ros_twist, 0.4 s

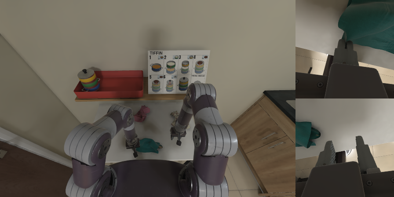R 349 -204 149, 0 0 -100, -1 -100 0, 40. L 301 104 66, -1 0 -100, 14 -99 0, 2. Base. Head 0 48. Camera 22 -1 949, 67 0 -74, 0 -100 0

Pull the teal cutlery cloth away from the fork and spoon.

right_twist: {linear: {x: 0.000, y: 0.000, z: 0.000}, angular: {x: 0.00, y: 0.00, z: 0.00}}
right_gripper: {position: 0.040}
left_twist: {linear: {x: 0.047, y: 0.017, z: 0.068}, angular: {x: -0.02, y: 0.00, z: -0.08}}
left_gripper: {position: 0.000}
cmd_vel: {linear: {x: 0.000, y: 0.000}, angular: {z: 0.000}}
head: {pan: 0.00, tilt: 0.00}
